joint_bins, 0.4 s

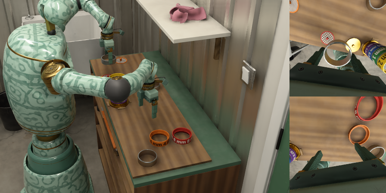R joints 119 53 -115 113 124 -92 69, 465 -257 129, 0 -1 -100, 27 -96 1, 104. L joints 126 54 -110 131 131 -98 104, 383 213 177, 0 1 -100, 1 -100 -1, 82. Torso joints 267. Base. Camera 76 -1545 1076, 23 80 -55, 96 -28 0

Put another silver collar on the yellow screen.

108 150 130 99 114 134 79 240 138 66 142 104 150 140 156 162 128 128 128 128
